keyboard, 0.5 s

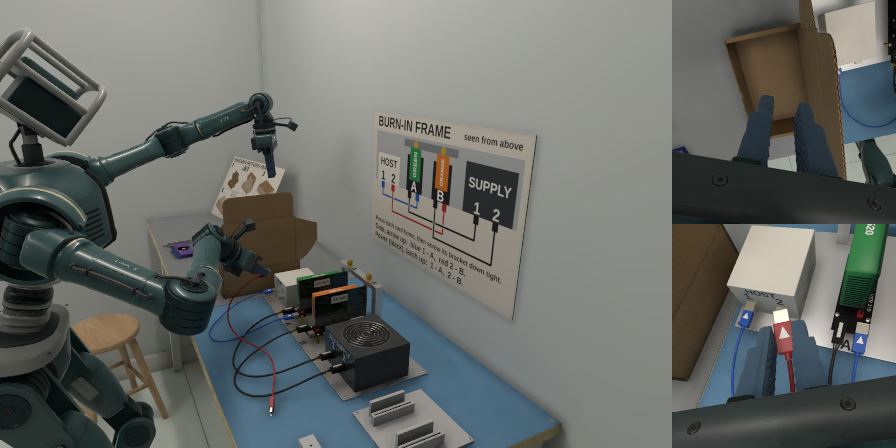R -201 516 1177, 47 65 60, 78 1 -62, 15. L -197 302 1437, 11 99 -1, 0 -1 -100, 19. Base. Camera 669, 0 31 95, 100 0 0

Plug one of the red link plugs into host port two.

R> a10 f60 w38 k4 e20 j3 x15
